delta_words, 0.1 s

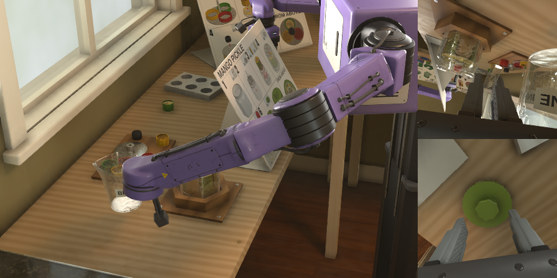R 153 854 2062, 0 100 0, -67 0 74, 64. L -126 809 1299, 9 52 85, -99 9 5, 17. Base. Camera 944, -1 48 88, 100 3 0

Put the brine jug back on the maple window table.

R right 0 L left 81 down 8 away 26 tipnear 1 ccw 20 tipleft 3 close 17 B500500500
